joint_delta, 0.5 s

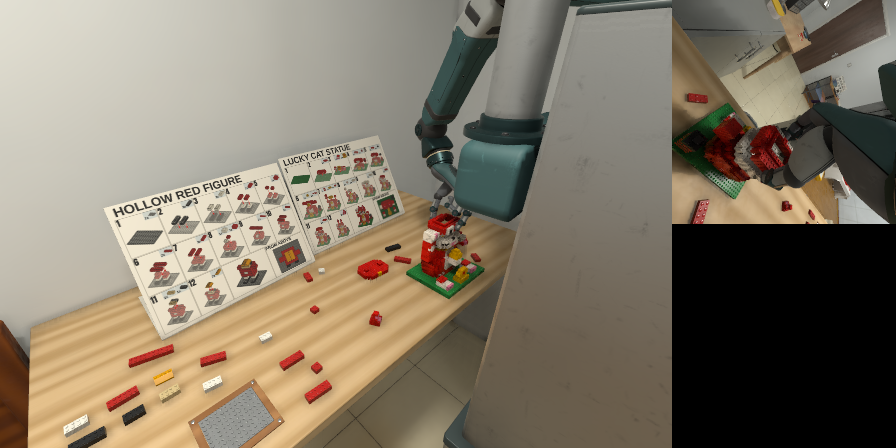R joints -63 70 78 73 149, 249 384 155, -33 3 -94, -4 -100 -1, 37, tips 15 11 125, 16 80 125, 6 45 63. Torso joints 925. Base. Camera -429 40 533, 59 66 -47, 74 -68 -3

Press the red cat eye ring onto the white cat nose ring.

R500510492503508485t501519498i501482497m500500500
